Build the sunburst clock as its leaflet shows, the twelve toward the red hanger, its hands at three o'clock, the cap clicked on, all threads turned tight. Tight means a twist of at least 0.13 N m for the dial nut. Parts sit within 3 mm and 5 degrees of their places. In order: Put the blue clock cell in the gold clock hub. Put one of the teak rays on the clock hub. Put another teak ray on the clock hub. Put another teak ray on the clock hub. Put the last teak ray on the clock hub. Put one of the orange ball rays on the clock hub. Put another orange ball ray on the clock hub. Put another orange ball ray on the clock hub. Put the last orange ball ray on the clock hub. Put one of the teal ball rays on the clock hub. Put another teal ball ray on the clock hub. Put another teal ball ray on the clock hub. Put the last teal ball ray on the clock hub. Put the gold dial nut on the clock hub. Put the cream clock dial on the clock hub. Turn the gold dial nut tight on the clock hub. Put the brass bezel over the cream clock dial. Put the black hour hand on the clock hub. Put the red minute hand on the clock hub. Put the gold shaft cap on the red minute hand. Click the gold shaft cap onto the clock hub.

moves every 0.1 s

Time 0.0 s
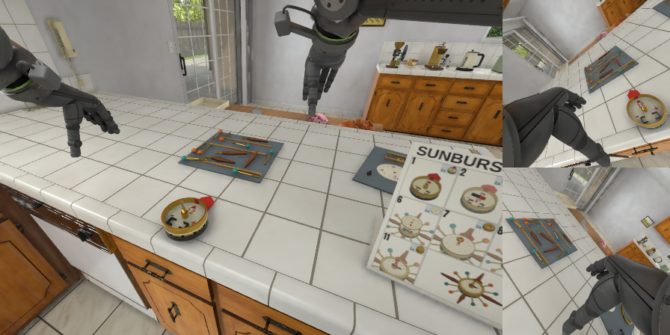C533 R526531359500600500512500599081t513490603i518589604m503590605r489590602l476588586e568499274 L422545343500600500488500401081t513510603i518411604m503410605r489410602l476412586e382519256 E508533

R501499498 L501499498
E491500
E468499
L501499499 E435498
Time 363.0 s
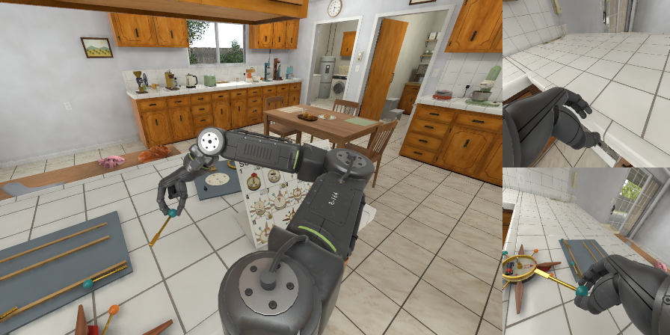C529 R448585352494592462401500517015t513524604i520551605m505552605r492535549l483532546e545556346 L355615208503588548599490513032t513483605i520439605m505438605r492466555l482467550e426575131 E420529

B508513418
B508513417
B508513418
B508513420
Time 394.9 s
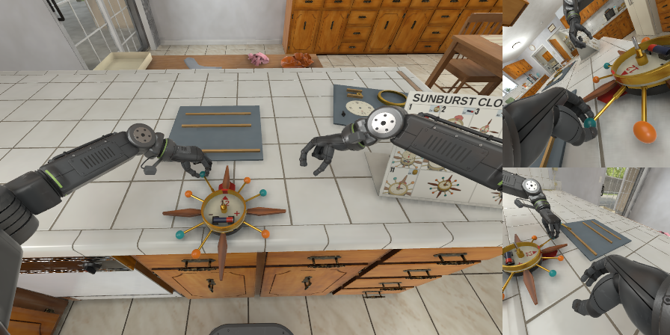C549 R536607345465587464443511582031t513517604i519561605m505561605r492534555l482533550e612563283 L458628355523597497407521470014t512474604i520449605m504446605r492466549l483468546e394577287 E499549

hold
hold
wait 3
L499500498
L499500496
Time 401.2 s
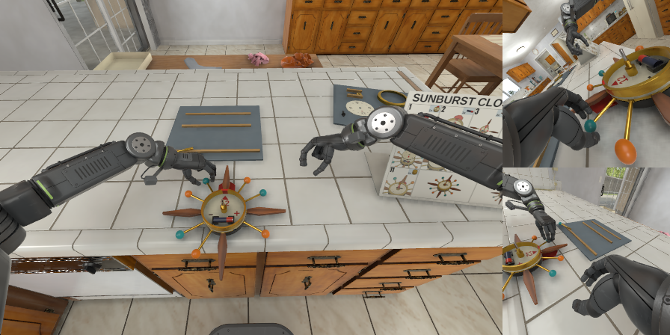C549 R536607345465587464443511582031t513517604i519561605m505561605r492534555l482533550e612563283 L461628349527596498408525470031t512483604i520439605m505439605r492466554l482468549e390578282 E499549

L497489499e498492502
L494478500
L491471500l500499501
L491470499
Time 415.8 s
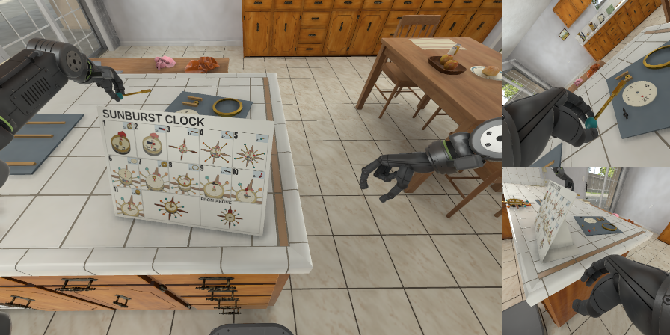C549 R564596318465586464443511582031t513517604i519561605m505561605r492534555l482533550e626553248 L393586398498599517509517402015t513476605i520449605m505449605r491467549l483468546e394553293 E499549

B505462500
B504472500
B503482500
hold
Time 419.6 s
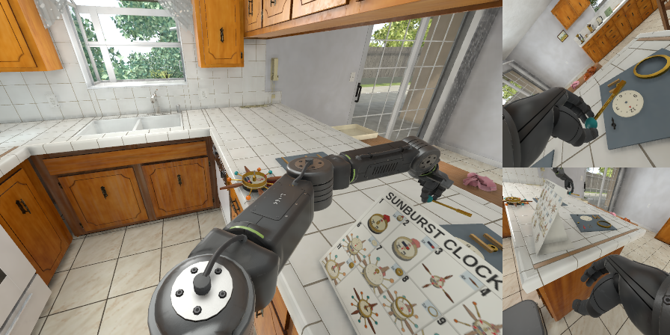C529 R600603191455587523561511578031t513517604i519561605m505561605r492534555l482533550e551560111 L626593378516599507409517463015t513476605i520449605m505449605r491467549l483468546e526560345 E572529

hold
hold
hold
hold
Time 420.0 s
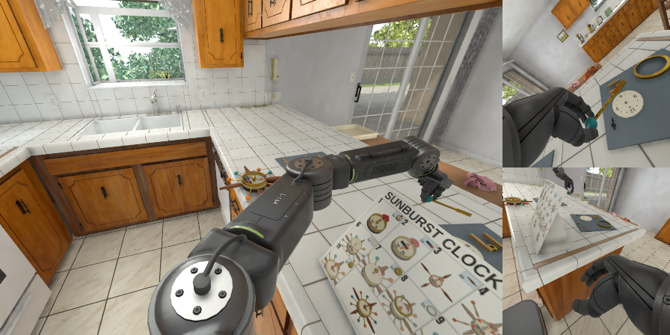C529 R600603191455587523561511578031t513517604i519561605m505561605r492534555l482533550e551560111 L626593378516599507409517463015t513476605i520449605m505449605r491467549l483468546e526560345 E572529

hold
hold
hold
hold
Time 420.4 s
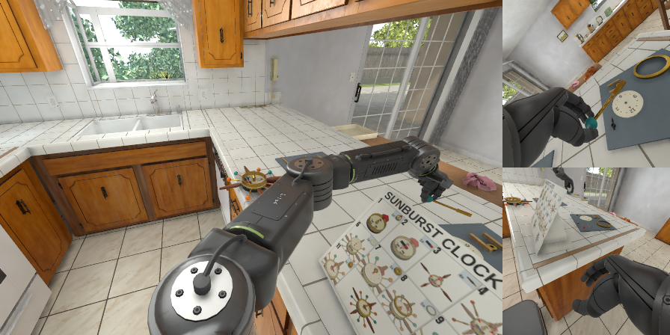C529 R600603191455587523561511578031t513517604i519561605m505561605r492534555l482533550e551560111 L626593378516599507409517463015t513476605i520449605m505449605r491467549l483468546e526560345 E572529

L496499501500499500500
L487498509499496500500
L476496520499492501500
L461494533498486502500
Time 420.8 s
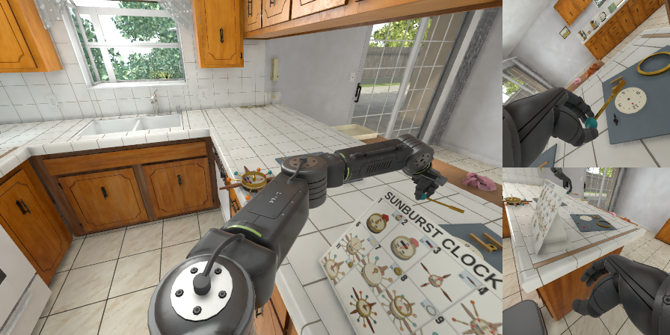C529 R600603191455586523561511578031t513517604i519561605m505561605r492534555l482533550e551560111 L622593382515599507411516457015t513476605i520449605m505449605r491467549l483468546e524560347 E572529

L449493544498482502500
L441492550497479503500
L439492553497478503500
L437492553496478503500
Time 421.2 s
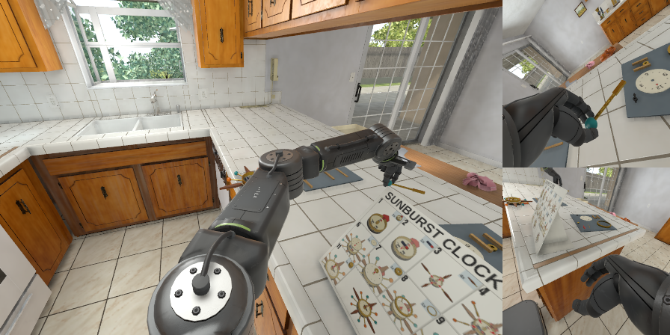C529 R600603191455587523561511578031t513517604i519561605m505561605r492534555l482533550e552560111 L604590398510599507423512438015t513476605i520449605m505449605r491467549l483468546e513559352 E572529

L437492551496478502500e469494510
L434493548496478502500e466493509
L431494544496477502500
L427496539496477502500
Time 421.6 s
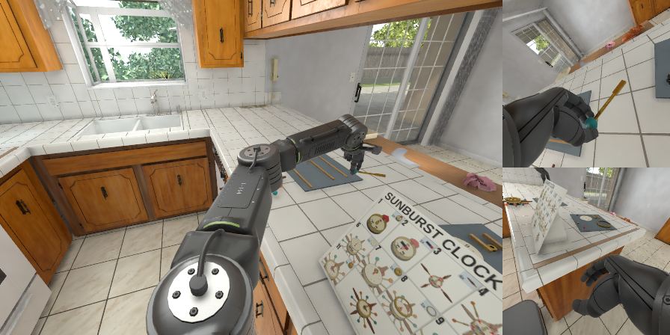C529 R600603191455587523561511578031t513517604i519561605m505561605r492534555l482533550e551560111 L582589413507600504441507420015t513476605i520449605m505449605r491467549l483468546e501557356 E572529

L425497534496477502500
L424498531496478502500
L423499529496478501500
L422499527496478501500
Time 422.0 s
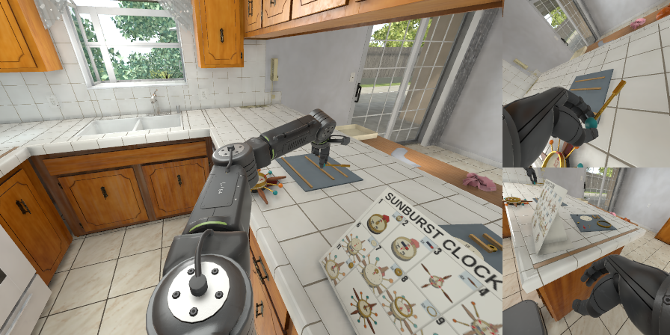C529 R600603191455587523561511578031t513517604i519561605m505561605r492534555l482533550e552560111 L557589423505600501463503407015t513476605i520449605m505449605r491467549l483468546e487558357 E572529

L422499527496477501500
L422500526496477501500
L422503525496477500500
L422509522496477500500
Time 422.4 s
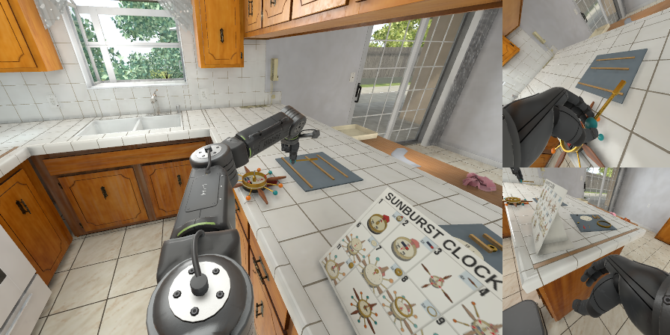C529 R600603191455587523561511578031t513517604i519561605m505561605r492534555l482533550e552560111 L532589432506600497488498401015t513476605i520449605m505449605r491467549l483468546e475558356 E572529

L422516517496477499500
L424525512496477499500
L426533506496477499500e463504491
L429539502496477499500e464504489
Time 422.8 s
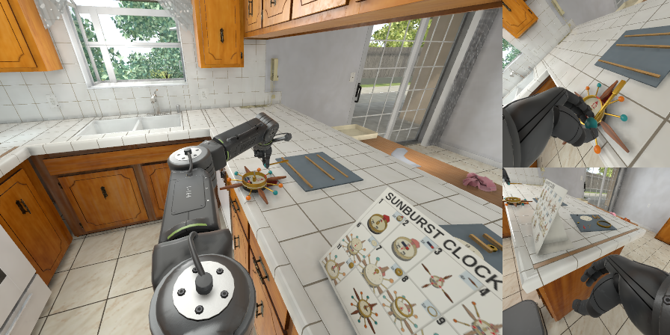C529 R600603191455587523561511578031t513517604i519561605m505561605r492534555l482533550e552560111 L508598436508600495514493401015t513476605i520449605m505449605r491467549l483468546e464558354 E572529

L431544499496477499500e466504489
L432546497496477498500e470503489
L433547496497477498500e474502489
L434546496497477497500e479502491
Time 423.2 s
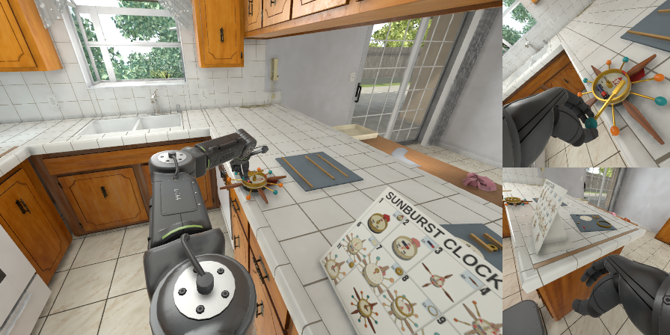C529 R600603191455587523561511578031t513517604i519561605m505561605r492534555l482533550e552560111 L489611435512599493536489407015t513476605i520449605m505449605r491467549l483468546e454559350 E572529

Re500500500 L438545497497477497500e487504494
L451545499497482498500
L467544502498489499500
L484541504
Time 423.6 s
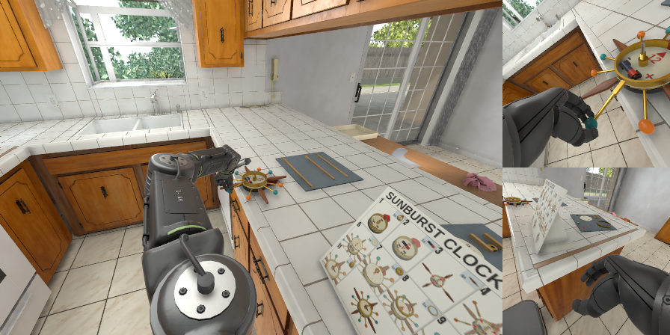C529 R600603191455587523561511578031t513517604i519561605m505561605r492534555l482533550e553560111 L471628435516598493555485418015t513476605i520449605m505449605r491467549l483468546e452561349 E572529

L495534505
L500521504
hold
hold
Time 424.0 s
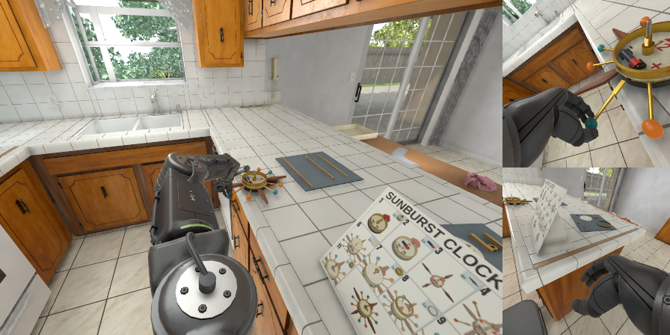C529 R600603191455587523561511578031t513517604i519561605m505561605r492534555l482533550e552560111 L471636436516598493555485418015t513476605i520449605m505449605r491467549l483468546e457562351 E572529

L499500499501500500500
hold
hold
hold
hold
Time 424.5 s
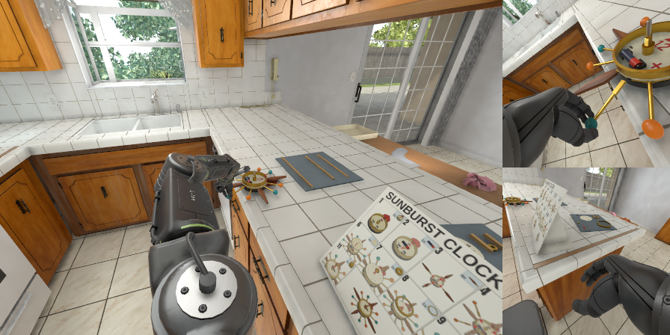C529 R600603191455587523561511578031t513517604i519561605m505561605r492534555l482533550e552560111 L471636436516598493555485418015t513476605i520449605m505449605r491467549l483468546e457562352 E572529

hold
L499498498
L500498498
hold
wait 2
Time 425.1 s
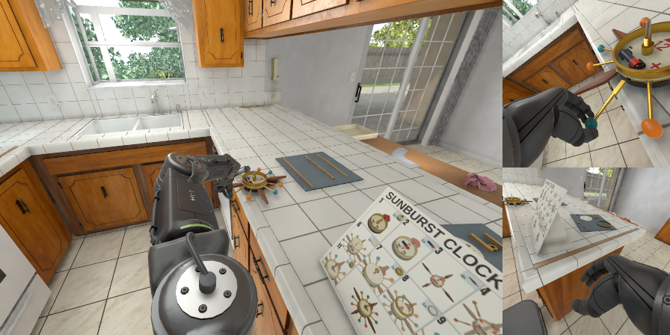C529 R600603191455587523561511578031t513517604i519561605m505561605r492534555l482533550e552560111 L471636436516599493555485418015t513476605i520449605m505449605r491467549l483468546e457562352 E572529

L501499501499501501500
L503499502498501502500
L504499503498501502500
L503499501
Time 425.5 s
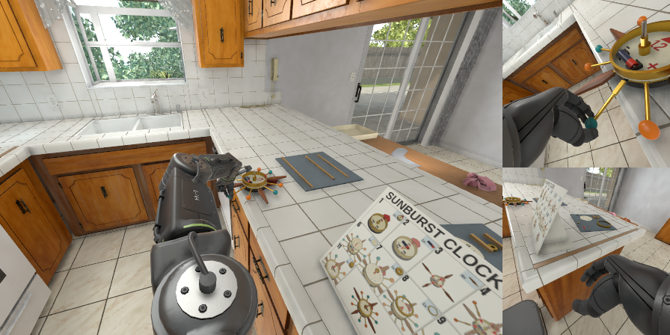C529 R600603191455587523561511578031t513517604i519561605m505561605r492534555l482533550e552560111 L472636437514599491555485418015t513476605i520449605m505449605r491467549l483468546e459562352 E572529

hold
hold
hold
hold
hold
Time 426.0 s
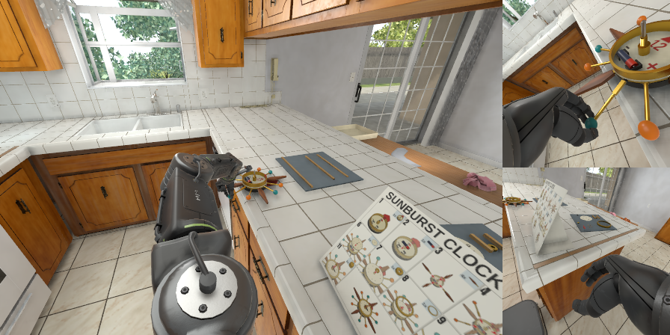C529 R600603191455587523561511578031t513517604i519561605m505561605r492534555l482533550e552560111 L472636437514599491555485418015t513476605i520449605m505449605r491467549l483468546e460563353 E572529

L500499500
L501499502500501500500
L501499503
L502499503
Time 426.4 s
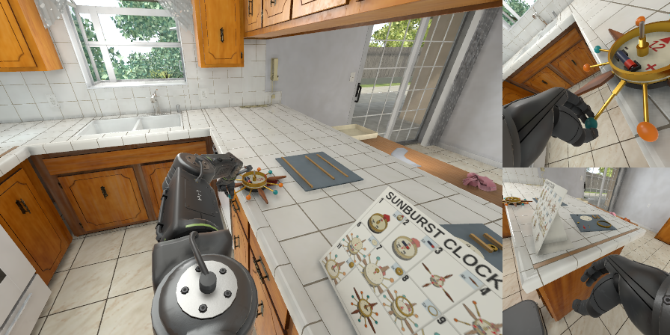C529 R600603191455587523561511578031t513517604i519561605m505561605r492534555l482533550e552560111 L473636438514599491554485417015t513476605i520449605m505449605r491467549l483468546e461563353 E572529

hold
hold
hold
hold
hold
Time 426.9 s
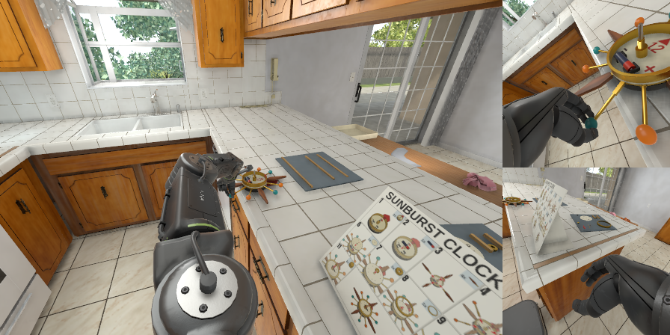C529 R600603191455587523561511578031t513517604i519561605m505561605r492534555l482533550e552560111 L473636438514599491554485417015t513476605i520449605m505449605r491467549l483468546e462563353 E572529

L501499501
L502499502
L503499503
L503498504
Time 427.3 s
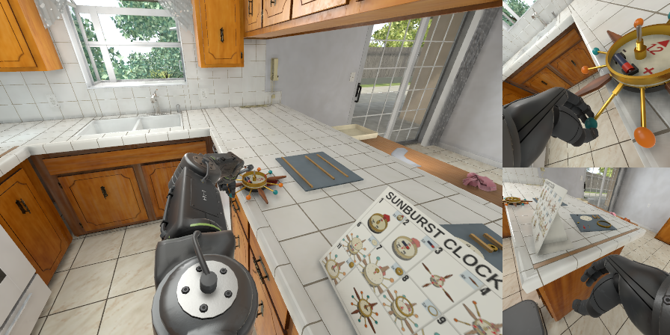C529 R600603191455587523561511578031t513517604i519561605m505561605r492534555l482533550e552560111 L474636439514599491554485417015t513476605i520449605m505449605r491467549l483468546e464563354 E572529

L504499504
L504499504
L504499504
L504499504
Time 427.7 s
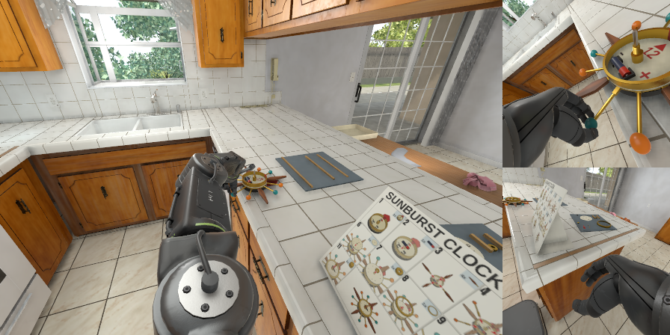C529 R600603191455587523561511578031t513517604i519561605m505561605r492534555l482533550e552560111 L475636441514599491554485417015t513476605i520449605m505449605r491467549l483468546e468564355 E572529

L504498504
L504499504
L504499504
L503499503
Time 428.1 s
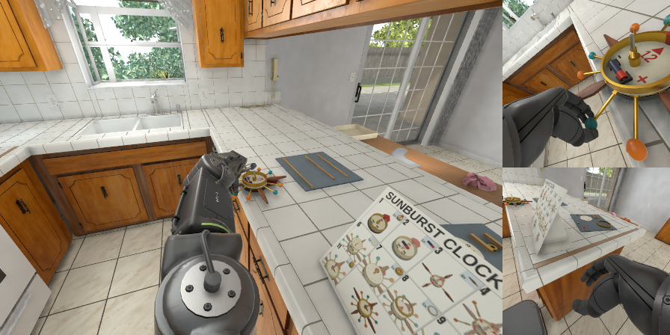C529 R600603191455587523561511578031t513517604i519561605m505561605r492534555l482533550e552560111 L477636443514599491554485417015t513477605i520449605m505449605r491467549l483468546e472565356 E572529

L503499502501500500500
hold
L500499500
hold
hold
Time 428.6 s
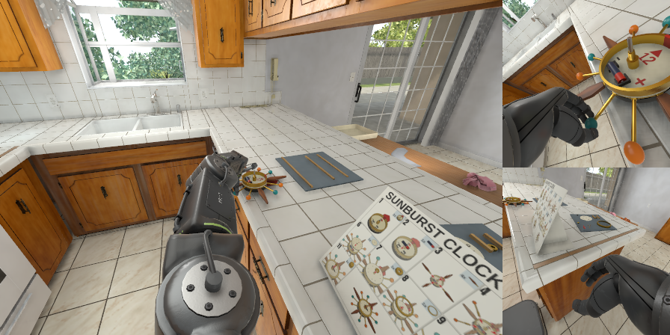C529 R600603191455587523561511578031t513517604i519561605m505561605r492534555l482533550e552560111 L477636443514599491554485417015t513477605i520449605m505449605r491467549l483468546e473566356 E572529

Lt500492498i499503499m500504499l500501500
Lt500499500i500501500m500501500l500500501
Lt500501500i500499500m500499500l500499500
Lt500501500i500498500m500498500l500499500
Lt500502500i500497500m500497500
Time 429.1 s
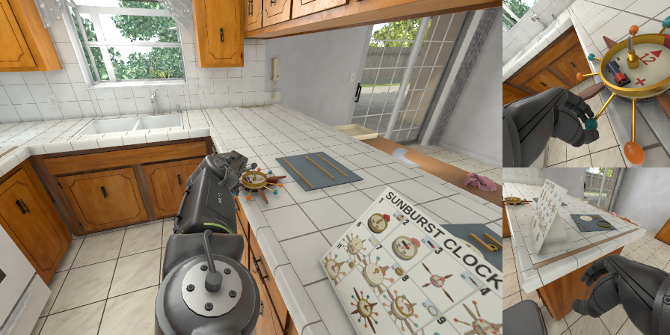C529 R600603191455587523561511578031t513517604i519561605m505561605r492534555l482533550e552560111 L477636443514599491554485417019t513479605i520447605m505447606r491466549l482467546e473566356 E572529

Lt500502500i500497500m500497500
Lt500506500i500492500m500491500r500500502l500500501
Lt500504500
Lm500494500r500499504
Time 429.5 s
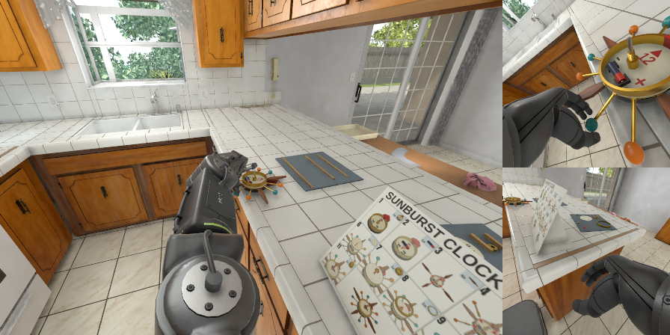C529 R600603191455587523561511578031t513517604i519561605m505561605r492534555l482533550e552560111 L477636443514599491554485417031t512483605i520440605m505439606r491467551l482467546e473566356 E572529

Lr500500503l501500501
Lr500500503l501500501
Ll501500501
Lr500500502l500500501
Ll500500501
L498493499l500500501
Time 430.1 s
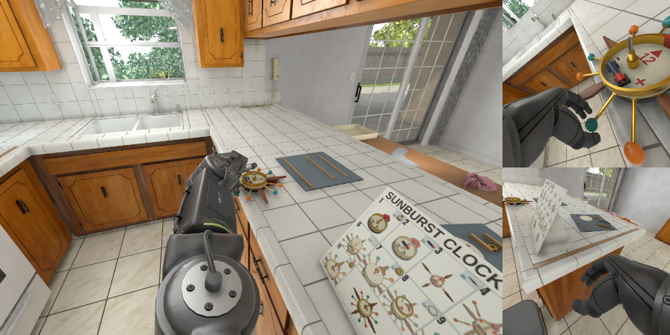C529 R600603191455587523561511578031t513517604i519561605m505561605r492534555l482533550e552560111 L477636443514599491554485417033t512484605i520439605m505438606r491466554l482467548e473566356 E572529

L497482500r500500501l500500501
L495473501l500500501
L495468502l500500501
L495472501
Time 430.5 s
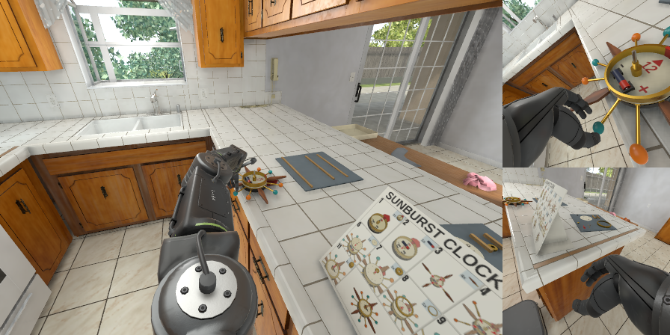C529 R600603191455587523561511578031t513517604i519561605m505561605r492534555l482533550e552560111 L476629444513599491554485417033t512484605i520439605m505438606r492466555l482467549e470564355 E572529

hold
hold
L499497499
hold
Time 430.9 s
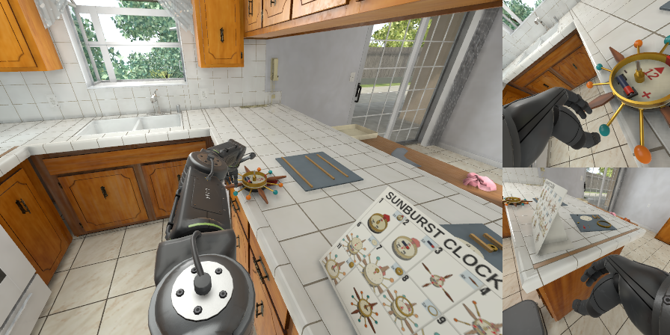C529 R600603191455587523561511578031t513517604i519561605m505561605r492534555l482533550e552560111 L476625444514599491554485417033t512484605i520439605m505438606r492466556l482467550e468563355 E572529

hold
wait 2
L500487499
L500476499
L499468499
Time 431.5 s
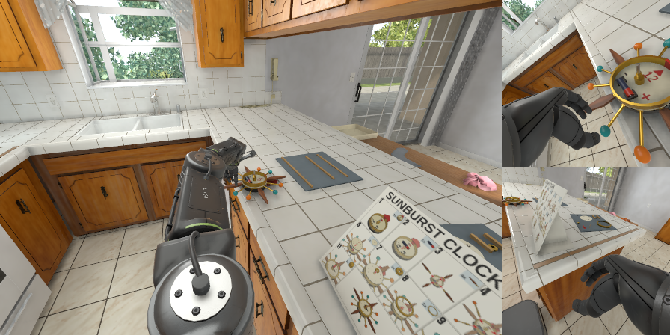C529 R600603191455587523561511578031t513517604i519561605m505561605r492534555l482533550e552560111 L476622444514599491554485417033t512484605i520439605m505438606r492466556l482467550e467562355 E572529

L499468499
L498477499
L499487499
hold
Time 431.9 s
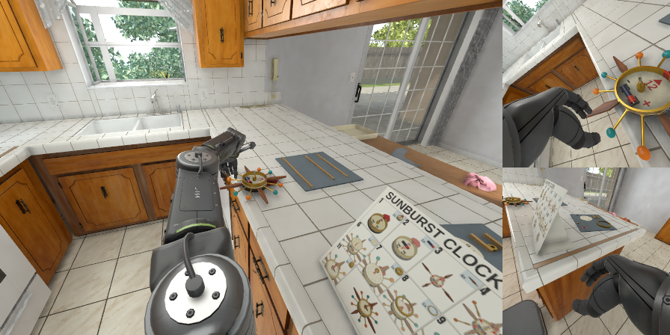C529 R600603191455587523561511578031t513517604i519561605m505561605r492534555l482533550e552560111 L476614444514599491554485417033t512484605i520439605m505438606r492466556l482467550e466561355 E572529

hold
hold
hold
hold
B499497503
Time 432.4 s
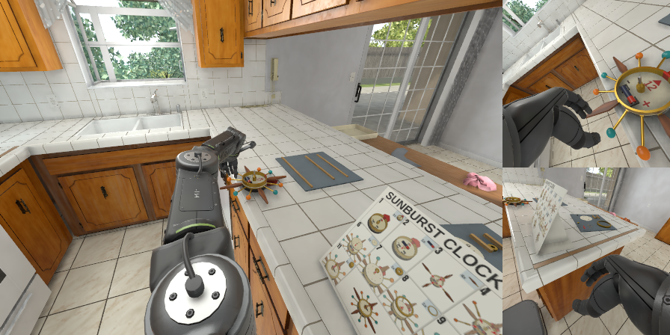C529 R600603191455587523561511578031t513517604i519561605m505561605r492534555l482533550e552560111 L476614444514599491554485417033t512484605i520439605m505438606r492466556l482467550e465561354 E572529

B497490511
L499498497 B495480524
B493469537
B490458547
